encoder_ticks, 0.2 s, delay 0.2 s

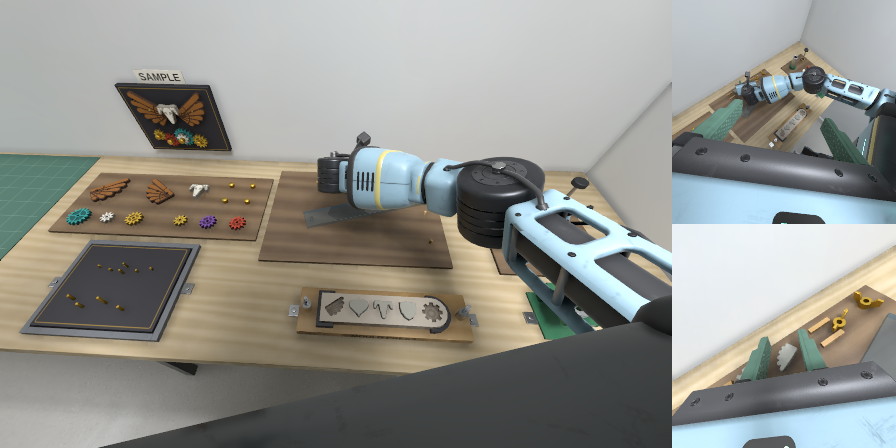R joints 99 9 -104 51 28 -73 -76, 739 -207 48, 65 -53 -54, -63 -78 1, 39. L joints 122 32 -40 110 -76 89 18, 401 59 528, 27 -72 -64, -94 -35 0, 110. Torso joints 430. Base. Head -11 51. Camera 176 -15 534, 62 -13 -78, -20 -98 0
3179,2149,870,2628,2363,1213,1188,39,3439,2412,1597,3302,1183,3058,2257,110,430,0,0,2048,1918,2628

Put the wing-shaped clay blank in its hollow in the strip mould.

3172,2145,869,2617,2355,1223,1195,39,3438,2412,1597,3302,1183,3058,2257,110,430,0,0,2048,1917,2628
